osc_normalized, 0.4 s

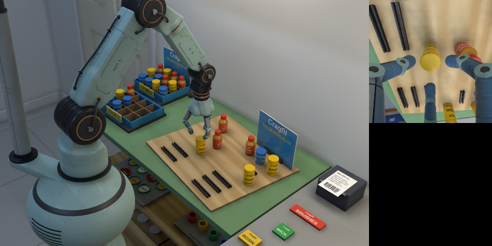R 420 -188 112, 1 0 -100, 43 -90 0, 52, tips 0 -34 147, 30 17 146, -30 17 146. Base. Camera -823 -794 1064, 73 40 -55, 48 -88 0

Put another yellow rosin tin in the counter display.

[0.000, -0.005, -0.132, 0.000, 0.000, 0.000, 0.26, 0.000, 0.000, 0.000, 0.000, 0.000, 0.000, 0.000, 0.000, 0.000, 0.000, 0.000, 0.000]
